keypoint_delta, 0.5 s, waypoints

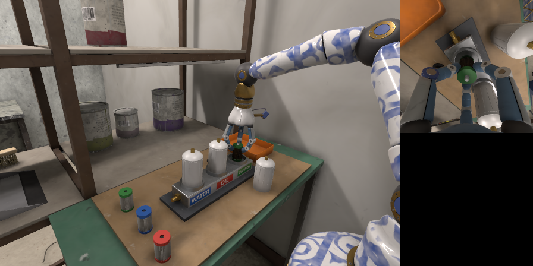R 148 335 689, -1 100 -1, -26 -1 -96, 29, tips 0 -20 147, 20 11 146, -21 12 146. Base. Camera 460, 1 38 92, 100 -3 0

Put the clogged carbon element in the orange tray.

R501430500496499487503499516t500509497i490494496m511493495
